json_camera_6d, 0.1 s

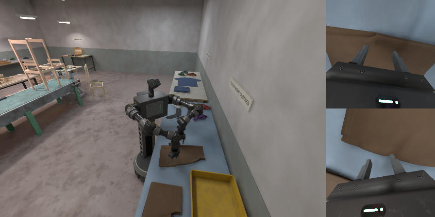R 103 494 1315, -2 84 54, 75 -34 57, 52. L 185 385 1530, -2 86 51, 100 6 -6, 67. Base. Camera 1180, 2 -86 -50
{"right": {"position": [0.103, 0.494, 1.315], "rotation": [-0.661, -0.412, 0.627, 0.750, -0.343, 0.565], "gripper": 0.052}, "left": {"position": [0.185, 0.385, 1.530], "rotation": [0.084, -0.504, 0.860, 0.996, 0.057, -0.065], "gripper": 0.067}, "base": [0.000, 0.000, 0.000]}

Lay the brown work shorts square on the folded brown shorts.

{"right": {"position": [0.121, 0.493, 1.325], "rotation": [-0.529, -0.454, 0.717, 0.849, -0.269, 0.455], "gripper": 0.055}, "left": {"position": [0.182, 0.388, 1.532], "rotation": [0.071, -0.505, 0.860, 0.997, 0.050, -0.053], "gripper": 0.067}, "base": [0.000, 0.000, 0.000]}
